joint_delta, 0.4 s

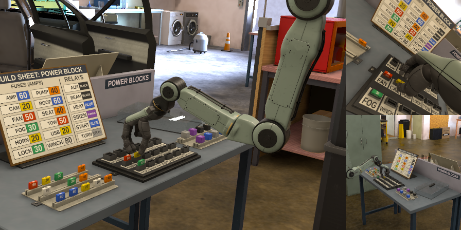R joints -13 3 109 -8 -75 12, 582 107 61, 0 0 -100, 100 1 0, 24, tips 20 34 148, 31 78 150, 8 78 150, -13 49 79. Torso joints 780. Base. Camera -454 1342 613, 57 -78 -25, -80 -60 8

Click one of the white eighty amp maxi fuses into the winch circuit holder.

R396516520442449586501t500500500i500501500m500500500r500500501 B500500500
